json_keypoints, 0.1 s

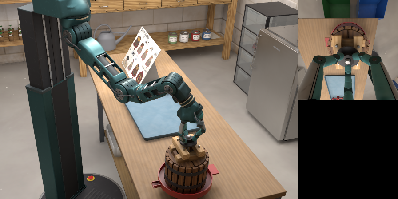R 675 -76 274, 2 -1 -100, -95 -30 -2, 27, tips 0 -22 151, 18 10 151, -19 11 151. Base. Camera 1107 -1163 1143, -42 75 -52, 86 50 2
{"arm": {"points": [672.3, -75.4, 394.0, 697.3, -69.0, 274.6, 653.0, -83.1, 273.6], "thumb": [0.0, -21.9, 151.2], "index": [18.1, 10.5, 151.1], "middle": [-18.9, 10.9, 151.4]}, "base": [0.0, 0.0, 0.000]}

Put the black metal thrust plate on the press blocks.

{"arm": {"points": [672.2, -75.5, 389.8, 690.2, -71.3, 270.2, 660.1, -80.9, 269.5], "thumb": [0.0, -7.0, 144.2], "index": [3.1, -1.5, 142.1], "middle": [-2.8, -1.1, 142.3]}, "base": [0.0, 0.0, 0.001]}
